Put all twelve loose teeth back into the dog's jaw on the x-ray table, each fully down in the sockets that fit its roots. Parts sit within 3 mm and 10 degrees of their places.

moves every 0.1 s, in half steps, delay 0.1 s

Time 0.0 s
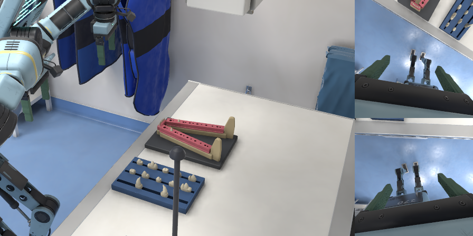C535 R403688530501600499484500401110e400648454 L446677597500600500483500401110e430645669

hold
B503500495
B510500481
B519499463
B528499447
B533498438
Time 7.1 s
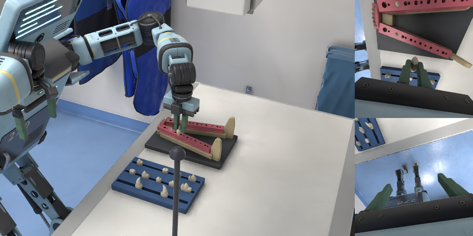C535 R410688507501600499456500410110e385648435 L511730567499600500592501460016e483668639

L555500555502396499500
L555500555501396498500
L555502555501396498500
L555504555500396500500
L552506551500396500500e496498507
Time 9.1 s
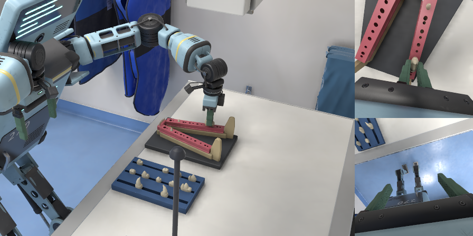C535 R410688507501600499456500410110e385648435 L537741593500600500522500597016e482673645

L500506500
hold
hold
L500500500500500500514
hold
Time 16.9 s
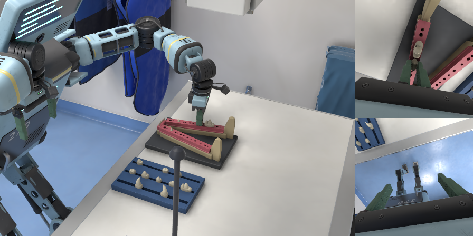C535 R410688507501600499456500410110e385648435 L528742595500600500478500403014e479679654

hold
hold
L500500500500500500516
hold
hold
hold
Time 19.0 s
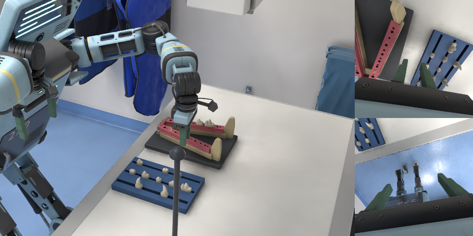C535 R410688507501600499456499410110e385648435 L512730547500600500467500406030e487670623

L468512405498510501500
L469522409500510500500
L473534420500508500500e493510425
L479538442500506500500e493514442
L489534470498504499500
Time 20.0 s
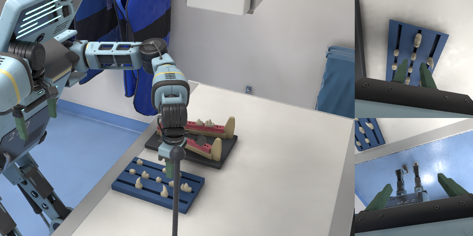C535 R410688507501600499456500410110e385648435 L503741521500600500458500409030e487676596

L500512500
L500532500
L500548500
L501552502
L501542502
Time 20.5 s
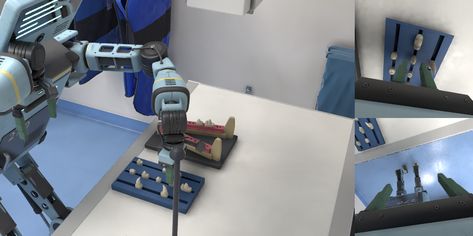C535 R410688507501600499456500410110e385648435 L503748521500600500458500409030e487679596

L500526500
L499510498
hold
hold
L501500502500500500470
hold
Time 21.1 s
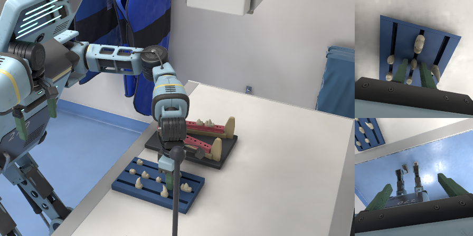C535 R410688507501600499456500410110e385648435 L503753521500600500458500409030e488682596

hold
hold
hold
hold
hold
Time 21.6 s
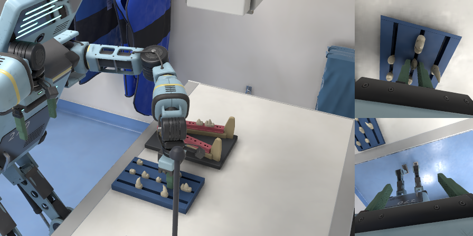C535 R410688507501600499456500410110e385648435 L503753522500600500458500409014e488682596

hold
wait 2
L500488500
L500474500500498500500
L501452504500486500500
L504434513500468500500
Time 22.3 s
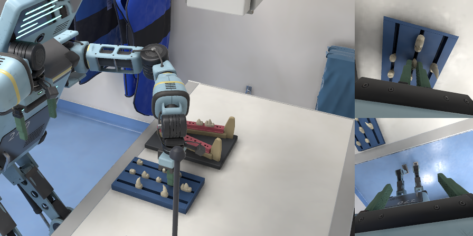C535 R410688507501600499456500410110e385648435 L503749522500600500460500408013e488681596

L510430535500438500500e500452537
L514442556500412500500
L517458574500398500500
L520470582501396502500
L520482584501396502500e496478578
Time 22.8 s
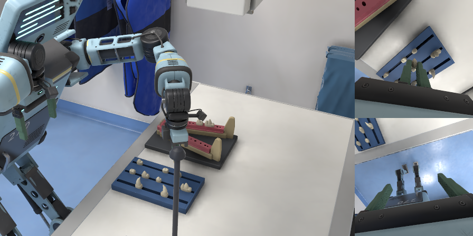C535 R410688507501600499456500410110e385648435 L506734535500600500529500404013e488671608

L521490586500394500500
L521494586500396500500
L521498588500396500500
L521500588500396500500e484492573
L521500588500396500500e481492570
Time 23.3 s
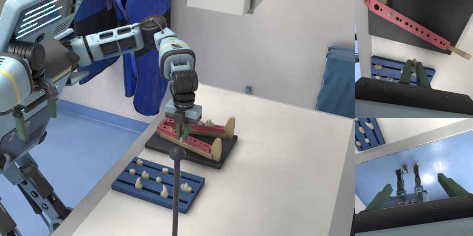C535 R410688507501600499456500410110e385648435 L512732558500600499595500469013e486668629

L521498588500394500500e478496569
L521500588501396502500
L521500588501396502500
L519504586502396499500
L520504582502396499500e474504553
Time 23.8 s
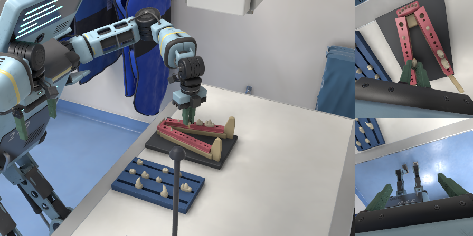C535 R410688507501600499456500410110e385648435 L517732582500600499579501561013e480668647

L517506574500400500500e475502545
L514508554500424500500
L508508533502452499500
L504504513502478499500
hold
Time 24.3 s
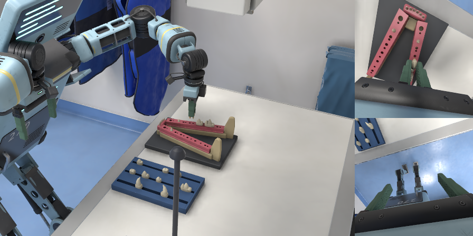C535 R410688507501600499456500410110e385648435 L521734597501600500523500597013e475669658

L500500500500500500500
hold
L500502500
L500512500
L500522500
L500528500
L500528500
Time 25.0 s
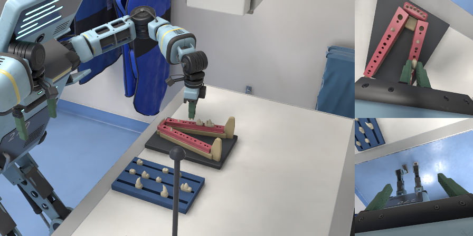C535 R410688507501600499456500410110e385648435 L521736597501600500522500598013e475670658

L500524500
L500520500
L500516500
L500510500
L500504500
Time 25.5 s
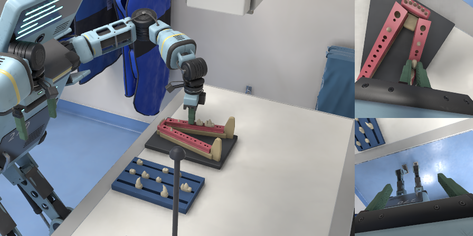C535 R410688507501600499456500410110e385648435 L521742597500600500522500598013e476673658

hold
hold
L500500500500500500517
hold
hold
hold
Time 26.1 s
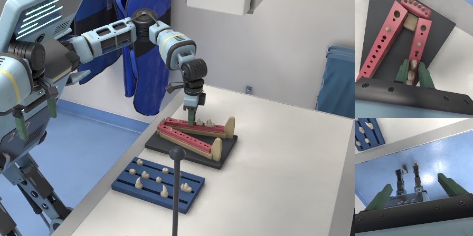C535 R410688507501600499456500410110e385648435 L521743597501600500522500598030e476673658

L500498500
L500488500
L499474498
L499454488
L497442474
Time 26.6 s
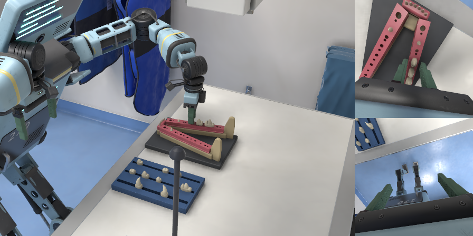C535 R410688507501600499456500410110e385648435 L521739596501600500522500598030e475672658

L490454445e513468465
L482478418500504500500
L480492404500506500500
L482498403501508502500
L482498403500510500500
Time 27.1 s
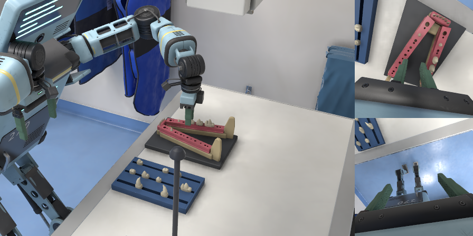C535 R410688507501600499456500410110e385648435 L517731578501600500525500597030e480666647

L480500402498510501500e521486421
L478502402498510501500
L480504404500510500500
L482510403500510500500
L481516406500510500500
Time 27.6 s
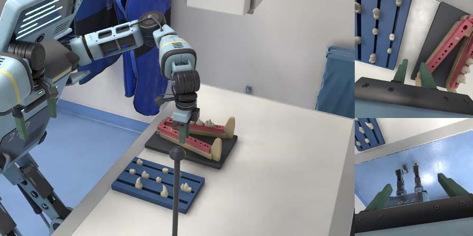C535 R410688507501600499456499410110e385648435 L512731552500600500534500594030e485663625

L482528416500510500500
L486538429498510499500
L491538455498508499500
L496528480
L501516496
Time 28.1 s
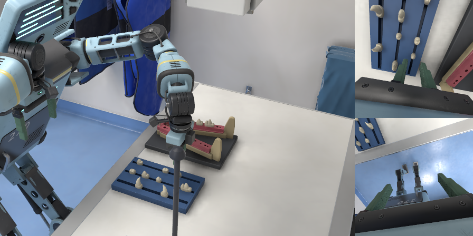C535 R410688507501600499456500410110e385648435 L508739534500600500542500591030e487668607

hold
hold
hold
L500522500e500502494
L500542500
L500552500
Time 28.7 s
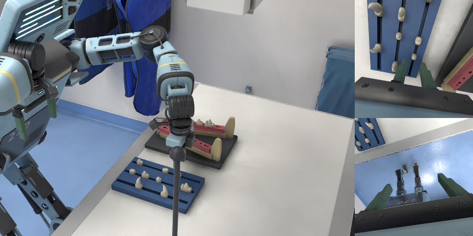C535 R410688507501600499456500410110e385648435 L508742533500600499542500591030e487669606

L502548499
L502534499
L500516500500500500500
L500506500
L500502500
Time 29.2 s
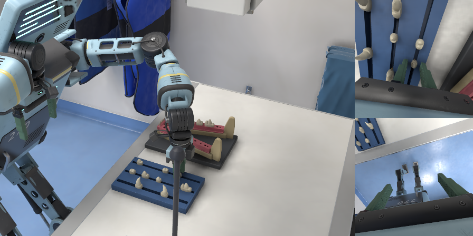C535 R410688507501600499456500410110e385648435 L508752533500600500542500591030e488674604

L500500500500500500470
hold
hold
hold
hold
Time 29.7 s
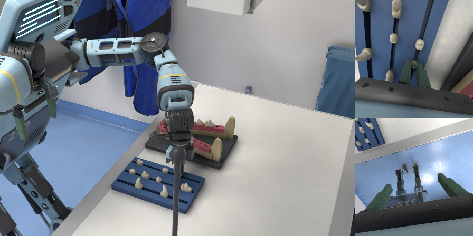C535 R410688507501600499456500410110e385648435 L508753533500600500542500591013e488674604

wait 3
L500490500
L501476502500502500500
L502452506500514500500
L501436512500532500500
L503432532500562500500
